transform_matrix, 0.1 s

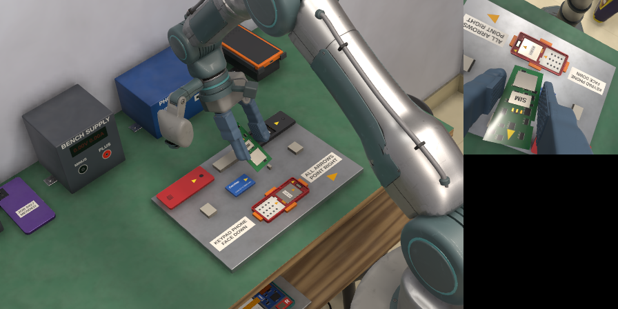R 546 -149 109, -42 5 -91, 0 100 5, 44. Camera -179 618 1173, 50 -50 -71, -77 -64 -9
matrix: -0.909 0.005 -0.416 0.546 -0.016 0.999 0.047 -0.149 0.416 0.049 -0.908 0.109; gripper: 0.044

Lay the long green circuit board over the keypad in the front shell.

matrix: -0.878 0.280 -0.388 0.539 0.235 0.959 0.160 -0.146 0.417 0.050 -0.908 0.101; gripper: 0.043
